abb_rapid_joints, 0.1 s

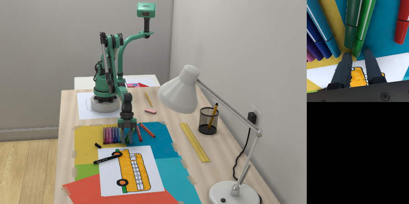R joints 33 36 155 -5 71 16, 294 -210 16, 22 -25 -94, 74 67 0, 19. Camera 1126 -1317 870, -49 76 -44, 83 56 4
MoveAbsJ [33.1,36.1,154.7,-5.3,71.1,15.6], vmax, fine, tool0;
g_MoveTo 19.1;

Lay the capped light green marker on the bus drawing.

MoveAbsJ [33.1,36.1,154.8,-5.2,71.0,15.6], vmax, fine, tool0;
g_MoveTo 0.1;
